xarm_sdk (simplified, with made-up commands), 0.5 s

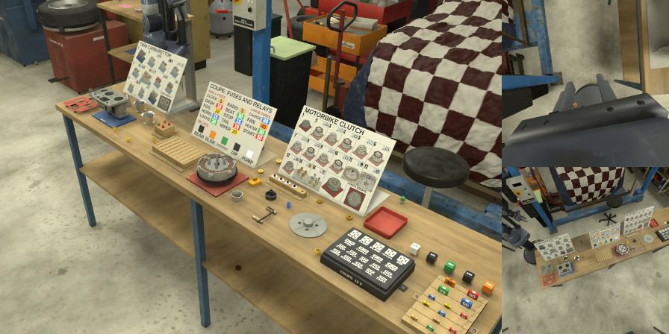R 259 275 323, 17 39 -90, 90 -43 -1, 43. Base. Camera 2966 1155 1099, -83 -14 -55, -17 99 0
arm.set_servo_cartesian([258.7, 274.9, 322.7, -179.4, -25.2, 64.4])
arm.set_gripper_position(335)
base.move(0.0, 0.0, 0.0)

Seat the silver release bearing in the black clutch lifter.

arm.set_servo_cartesian([259.4, 273.8, 322.7, -179.3, -25.3, 64.4])
base.move(-1.7, 32.8, -4.1)
